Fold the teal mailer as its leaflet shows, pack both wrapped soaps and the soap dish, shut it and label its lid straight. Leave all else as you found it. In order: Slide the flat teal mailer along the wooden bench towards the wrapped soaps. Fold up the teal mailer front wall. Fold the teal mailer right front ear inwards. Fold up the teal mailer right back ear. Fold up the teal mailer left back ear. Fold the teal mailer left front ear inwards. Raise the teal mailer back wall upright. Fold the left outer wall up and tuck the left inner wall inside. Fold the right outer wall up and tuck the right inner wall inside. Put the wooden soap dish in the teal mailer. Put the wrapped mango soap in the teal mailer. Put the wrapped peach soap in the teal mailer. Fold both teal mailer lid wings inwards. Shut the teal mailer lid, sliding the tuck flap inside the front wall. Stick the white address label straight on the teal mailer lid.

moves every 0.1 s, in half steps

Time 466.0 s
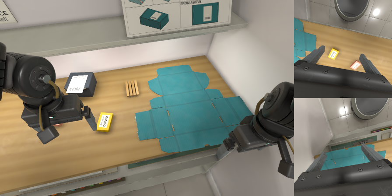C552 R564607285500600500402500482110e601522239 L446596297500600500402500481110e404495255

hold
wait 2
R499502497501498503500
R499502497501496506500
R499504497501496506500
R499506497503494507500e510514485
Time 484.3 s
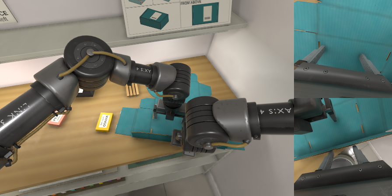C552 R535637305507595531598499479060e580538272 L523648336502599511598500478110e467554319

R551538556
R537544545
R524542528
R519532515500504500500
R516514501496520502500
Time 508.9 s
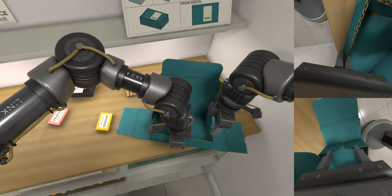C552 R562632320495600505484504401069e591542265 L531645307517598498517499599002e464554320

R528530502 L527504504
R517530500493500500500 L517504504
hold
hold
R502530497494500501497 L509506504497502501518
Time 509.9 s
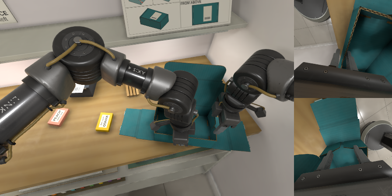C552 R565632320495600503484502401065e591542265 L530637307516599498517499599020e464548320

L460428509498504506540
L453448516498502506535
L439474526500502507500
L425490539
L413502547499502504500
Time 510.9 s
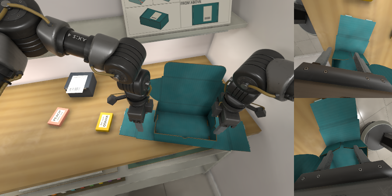C552 R565632320495600503484502401065e591542265 L492628323507600498520501598070e431538331

L414554545500502507500e438524516
L418562543500502507500
L421566541500502507500
L424566538500502507500
L439554533501502506500
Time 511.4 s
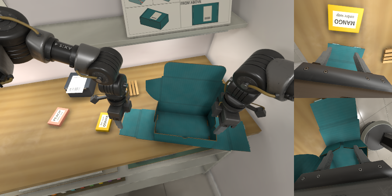C552 R565632320495600503484502401065e591542265 L471642333501600498522502597070e416546335

L457540524499502504500
L481530514
L501524506
L516516501
L522506500
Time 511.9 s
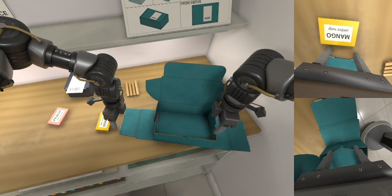C552 R565632320496600503484502401065e591542265 L466649336499600498523502597070e413550336

L519502501506500499500
L512500503511500498500
L511496502515500496500e501486498
L511492502514496493500
L512494501509490487500
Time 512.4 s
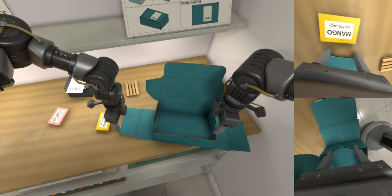C552 R565632320496600503484502401065e591542265 L467648335501600507521493597070e415549335

L514496500502484479500
L512498501497484469500
L512496501494488462500
L516486501493492457500
L523472499493496457500
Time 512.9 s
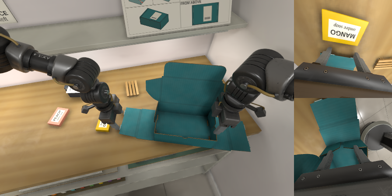C552 R565632320496600503484502401065e591542265 L468647335525597507508491599070e396554335

L533452498494498455500
L542440495493500454500
L557436495487506455500e440508481
L563442492489518459500e465508488
L551470493514540468500e476520493
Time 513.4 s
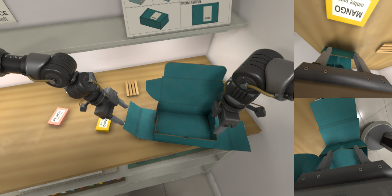C552 R565632320496600503484502401065e591542265 L477633333557582497511495599070e379556330

L532504492543558476500e482532495
L518518495556556482500e483530496
L512510501551546486500e486518495
L509504504546538490500e488512497
L511504505546536493500e488512497
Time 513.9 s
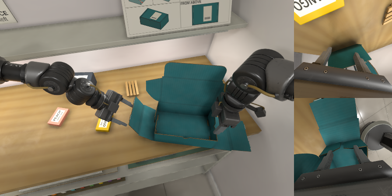C552 R565632320495600503484502401065e591542265 L481634332569573501546456577070e375562329

Re502516504 L513504506547536491500e492514497
L516502508548536494500
L517502511548534494500
L518500510548534494500
L518498512549534495500
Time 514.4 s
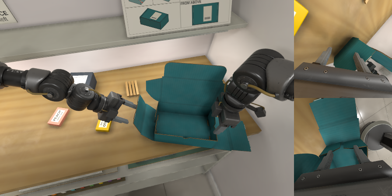C552 R565632320495600503484502401065e591542265 L484634333575566509560428536070e374565328

L523496513550534498500
L524496514550534498500
L525494512553534497500
L533490515565540496500e509512504
L543488515575546496500e519510508
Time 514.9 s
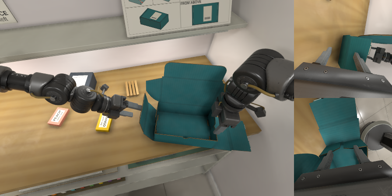C552 R565632320496600503484502401065e591543265 L489631336580558515560422480070e375568329

Re498508503 L550490508554534495500
L554496498524516497500
L552498494504502501500
L552498494501496506497
L548500496503492514500
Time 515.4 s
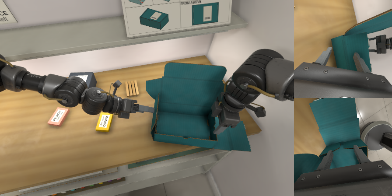C552 R565632320496600503484502401065e591542265 L501629335583553517554430454070e385569332

L546502497503490521493
L541506496502486526500
L541508496504484529497
L540512498505484532500
L539512500504484534500
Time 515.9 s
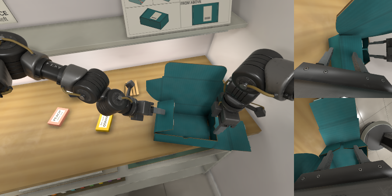C552 R565632320496600503484502401065e590542265 L511630334568568527572445458059e409558336

L525510502501488523500
hold
L501506506499498504500
hold
hold
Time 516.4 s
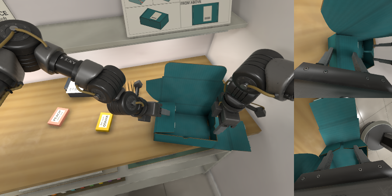C552 R565632320496600503484502401065e590542265 L513630333559575531580453462060e420552336

hold
L504512505500492517497e553472490
L507520504500484532500e602452477
L511524502502480540500
L506530502502478540495
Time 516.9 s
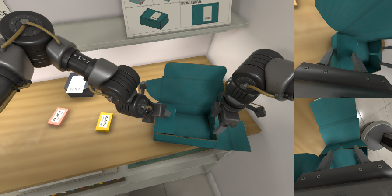C552 R565632320495600503484502401065e590542265 L514633333543583536589467468057e435546332

L500534500499480538500
L500538500496482538496
L500540500494484537500
L499542497495486535495
L497540498493490524500
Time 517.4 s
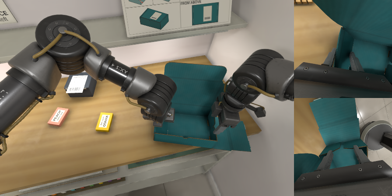C552 R565632320495600503484502401065e590542265 L513641332510592538598496483043e458546323

L494538498492496516490
L490534500
L494530501496500502467
L492518504
L489518505
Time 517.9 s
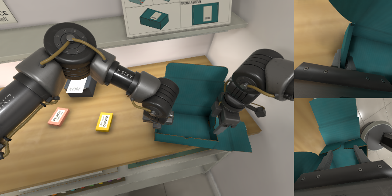C552 R565632320496600502484502401066e590542266 L510645332505594535599500485009e458549323

L495518504499502502500
L494516505498504496500
L492516504497504493500
L492516504497504491500
L492516504498506489500
